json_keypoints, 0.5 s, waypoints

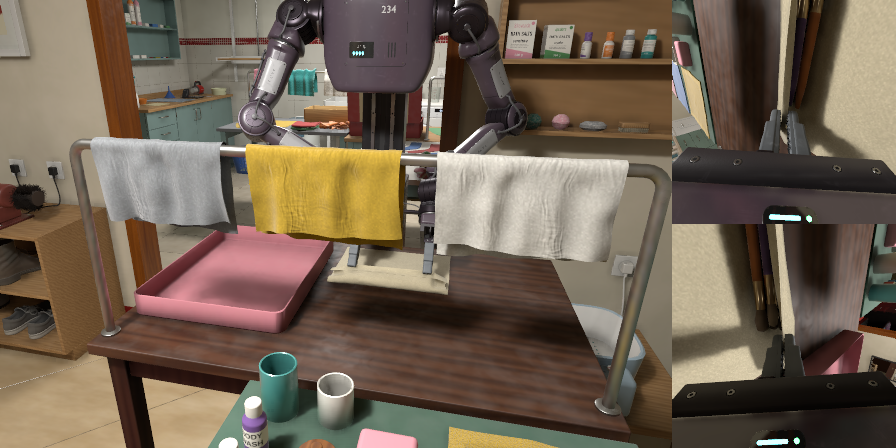R 405 4 40, 70 0 -71, 71 0 70, 2. L 404 180 39, 71 0 -71, -71 1 -71, 8. Base. Camera 1380 200 510, -91 -22 -35, -24 97 0
{"right": {"points": [320.6, 3.5, 124.9, 397.3, 3.6, 32.0, 412.8, 3.6, 47.4]}, "left": {"points": [319.2, 179.7, 124.1, 394.0, 179.9, 29.2, 413.7, 179.7, 48.8]}, "base": [0.0, 0.0, 0.000]}

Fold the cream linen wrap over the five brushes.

{"right": {"points": [305.7, 3.9, 114.5, 388.2, 3.8, 26.6, 403.0, 3.8, 43.3]}, "left": {"points": [307.8, 178.4, 116.1, 389.3, 179.0, 27.0, 407.0, 179.0, 47.2]}}
